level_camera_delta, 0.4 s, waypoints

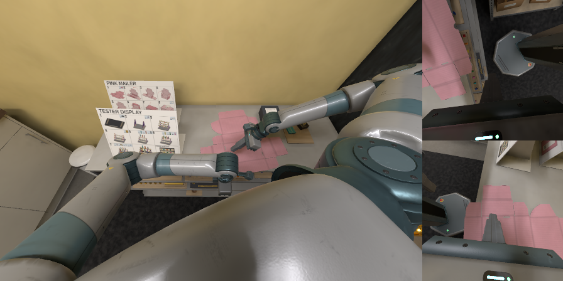R 121 672 372, -50 87 0, 0 0 100, 0. L 50 676 173, 0 100 0, 0 0 -100, 0. Base. Head -26 57. Camera 1655, 0 84 54, 100 0 0

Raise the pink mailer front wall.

R499500500500500500501 L499499500500500500500 B484406551 E503500
